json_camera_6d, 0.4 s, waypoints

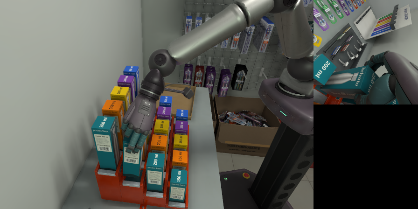R -65 106 613, -39 71 59, -12 59 -80, 47, tips 15 15 125, 23 77 125, 6 77 126, -10 43 56, -22 42 51. Base. Camera 721, 1 -81 -59
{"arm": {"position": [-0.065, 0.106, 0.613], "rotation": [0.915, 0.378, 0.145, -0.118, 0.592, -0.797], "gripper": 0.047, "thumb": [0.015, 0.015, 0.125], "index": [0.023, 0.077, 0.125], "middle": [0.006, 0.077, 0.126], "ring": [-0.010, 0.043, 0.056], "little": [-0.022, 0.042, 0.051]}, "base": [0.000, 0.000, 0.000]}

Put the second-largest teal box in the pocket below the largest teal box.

{"arm": {"position": [-0.065, 0.111, 0.619], "rotation": [0.913, 0.380, 0.144, -0.120, 0.591, -0.798], "gripper": 0.032, "thumb": [0.015, 0.034, 0.122], "index": [0.023, 0.067, 0.124], "middle": [0.006, 0.067, 0.123], "ring": [-0.010, 0.043, 0.056], "little": [-0.022, 0.042, 0.051]}, "base": [0.000, 0.000, 0.000]}
